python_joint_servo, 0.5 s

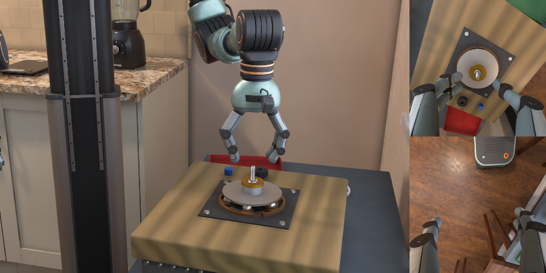R joints 13 -8 98 -8 -111 -91, 478 -197 206, 0 0 -100, 0 100 0, 126, tips 0 -75 146, 12 74 147, -12 74 147. L joints 18 17 89 17 -107 88, 507 346 204, 0 0 -100, -3 -100 0, 54, tips 0 36 146, 12 -35 147, -12 -35 146. Torso joints 886. Base. Camera 1406 94 561, -93 16 -33, 17 99 1
right.servo_j([0.230, -0.132, 1.718, -0.139, -1.946, -1.592])
right.gripper.move(0.126)
right.move_thumb(0.000, -0.075, 0.146)
right.move_index(0.012, 0.074, 0.147)
right.move_middle(-0.012, 0.074, 0.147)
left.servo_j([0.318, 0.305, 1.548, 0.302, -1.862, 1.536])
left.gripper.move(0.054)
left.move_thumb(0.000, 0.036, 0.146)
left.move_index(0.012, -0.035, 0.147)
left.move_middle(-0.012, -0.035, 0.146)
torso.move(0.886)
base.move(0.000, 0.000, 0.000)

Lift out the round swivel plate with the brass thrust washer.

left.servo_j([0.299, 0.284, 1.463, 0.276, -1.762, 1.513])
left.move_thumb(0.000, 0.037, 0.146)
